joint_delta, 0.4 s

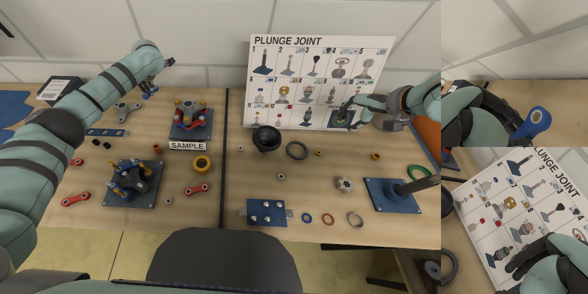R joints 64 99 -64 123 89 -48 43, 467 -324 161, 0 0 -100, 94 34 0, 24, tips 13 21 105, 18 58 106, 3 58 105. L joints 67 39 -47 62 63 -109 122, 660 310 73, 0 0 -100, -52 -85 0, 12, tips 13 -28 104, 18 -52 105, 4 -52 106. Torso joints 233. Base. Camera 141 0 542, 51 4 -86, 6 -100 -1

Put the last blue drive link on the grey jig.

R502501501508495495511501t500499500m500500500 L496506502509502499501488t501490497i499507498m500504498 B468553500
